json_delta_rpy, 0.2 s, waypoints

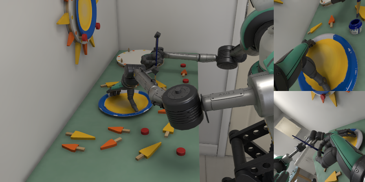R 474 -236 153, -55 83 10, 83 55 6, 0, tips 18 38 106, 19 53 108, 7 45 62, -10 43 56, -22 42 51. L 589 -134 2, 1 -1 -100, -67 74 -1, 96, tips 15 36 106, 21 -130 107, 4 -130 108, -13 -131 105, -31 -125 83. Base. Camera 331 878 603, 18 -87 -46, -98 -19 -3

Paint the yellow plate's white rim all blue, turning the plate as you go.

{"right": {"position": {"x": 1.6, "y": 0.1, "z": -2.8}, "thumb": {"thumb_x": 1.9, "thumb_y": 21.0, "thumb_z": -11.4}, "index": {"index_x": 6.9, "index_y": -23.8, "index_z": -27.6}, "ring": {"ring_x": -0.1, "ring_y": 0.1, "ring_z": -0.1}, "little": {"little_x": 0.3, "little_y": 0.0, "little_z": 0.0}}, "left": {"position": {"x": -0.6, "y": 0.5, "z": -4.7}, "rotation": {"roll": 0.2, "pitch": 0.5, "yaw": -2.1}, "thumb": {"thumb_x": 0.0, "thumb_y": -0.5, "thumb_z": 0.5}, "index": {"index_x": -0.1, "index_y": 0.3, "index_z": -0.1}, "middle": {"middle_x": 0.3, "middle_y": 0.3, "middle_z": 0.8}, "ring": {"ring_x": 0.1, "ring_y": 0.3, "ring_z": 0.3}, "little": {"little_x": -0.2, "little_y": -0.2, "little_z": -0.3}}}
